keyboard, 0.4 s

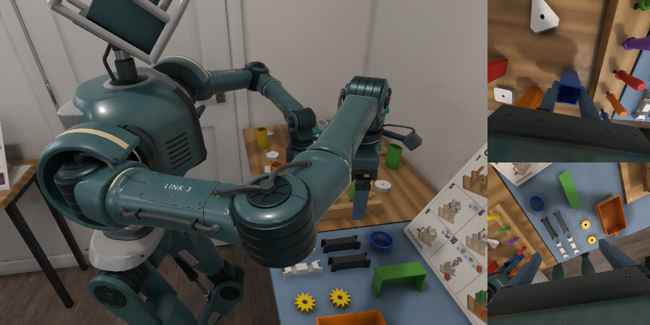R 193 410 507, 0 100 0, -13 0 -99, 110. L 135 587 808, -1 100 0, -4 0 -100, 36. Base. Camera 660, -4 53 85, 100 7 0

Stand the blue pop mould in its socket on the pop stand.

L> d29 r32 w37 q1 x36
